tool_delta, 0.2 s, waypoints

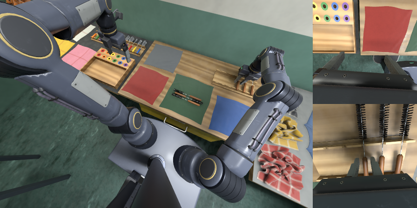R 569 612 437, 0 100 0, 91 0 -42, 30. L -196 410 458, 0 100 0, 87 0 -50, 110. Base. Head 30 66. Camera 1464, 0 92 40, 100 0 0

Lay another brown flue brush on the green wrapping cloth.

R500500500500500499496 L500499500500500500500 B500500500
